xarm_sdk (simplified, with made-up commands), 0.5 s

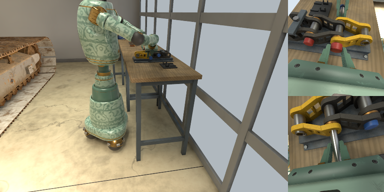R 421 85 916, -13 58 -81, 98 21 0, 21. L 376 276 949, 27 -73 -62, -96 -21 -17, 32. Base. Camera 405 -1518 1281, -2 90 -44, 100 3 2
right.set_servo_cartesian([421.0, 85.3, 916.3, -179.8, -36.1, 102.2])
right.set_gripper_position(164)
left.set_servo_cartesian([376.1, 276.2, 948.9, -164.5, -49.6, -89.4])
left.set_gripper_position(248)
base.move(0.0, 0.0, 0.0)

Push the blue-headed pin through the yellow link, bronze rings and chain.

right.set_servo_cartesian([416.5, 105.9, 917.9, -179.8, -36.4, 102.3])
right.set_gripper_position(0)
left.set_servo_cartesian([375.9, 276.6, 949.1, -164.4, -49.7, -89.5])
left.set_gripper_position(171)
base.move(0.0, 0.1, 0.0)
